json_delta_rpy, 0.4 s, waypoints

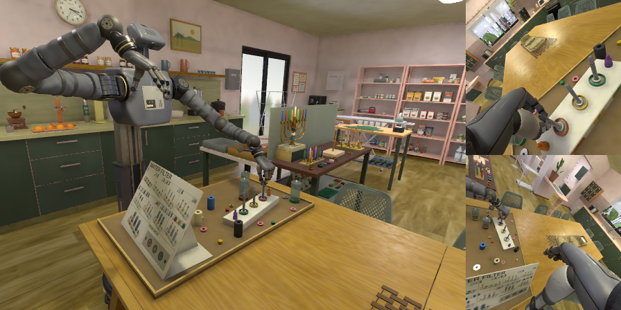R 446 -297 1324, 0 -1 -100, 87 50 0, 96, tips 15 -12 123, 21 106 124, 4 106 125, -13 107 122, -28 104 102. L 648 213 895, 4 -3 -100, -92 38 -5, 0, tips 15 -38 124, 16 -58 125, 6 -45 63, -11 -42 56, -22 -42 51. Base. Camera 1123 -863 1361, -50 82 -27, 85 53 3

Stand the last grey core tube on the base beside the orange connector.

{"right": {"position": {"x": -0.2, "y": -0.1, "z": 0.0}}, "left": {"position": {"x": 0.0, "y": 0.0, "z": 0.1}, "grip": 0.05, "thumb": {"thumb_x": -0.2, "thumb_y": 4.8, "thumb_z": 0.2}, "index": {"index_x": -1.1, "index_y": -5.0, "index_z": 0.3}, "middle": {"middle_x": -0.1, "middle_y": -0.1, "middle_z": 0.0}, "ring": {"ring_x": 0.3, "ring_y": 0.1, "ring_z": -0.1}, "little": {"little_x": 0.4, "little_y": 0.0, "little_z": 0.0}}}
